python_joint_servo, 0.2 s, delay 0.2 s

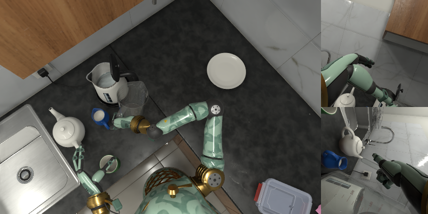R joints 110 44 81 125 -138 -55 20, 467 -68 266, 75 -20 -63, 36 92 15, 0, tips 55 80 67, 19 38 52, 4 39 47. L joints 171 50 67 143 65 60 -19, 347 55 456, 57 -76 -32, -82 -51 -26, 81, tips 13 10 103, 18 -89 104, 3 -89 105. Torso joints 725. Camera 203 -71 1191, 19 -14 -97, -61 -79 0
right.servo_j([1.925, 0.774, 1.415, 2.182, -2.405, -0.964, 0.344])
right.gripper.move(0.000)
right.move_thumb(0.055, 0.080, 0.067)
right.move_index(0.019, 0.038, 0.052)
right.move_middle(0.004, 0.039, 0.047)
left.servo_j([2.977, 0.880, 1.170, 2.500, 1.135, 1.043, -0.325])
left.gripper.move(0.081)
left.move_thumb(0.013, 0.010, 0.103)
left.move_index(0.018, -0.089, 0.104)
left.move_middle(0.003, -0.089, 0.105)
torso.move(0.725)

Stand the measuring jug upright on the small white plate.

right.servo_j([1.984, 1.065, 1.318, 2.278, -2.417, -0.996, 0.237])
right.move_thumb(0.054, 0.080, 0.067)
right.move_index(0.019, 0.039, 0.048)
right.move_middle(0.004, 0.042, 0.044)
left.servo_j([2.976, 0.879, 1.170, 2.500, 1.135, 1.044, -0.324])
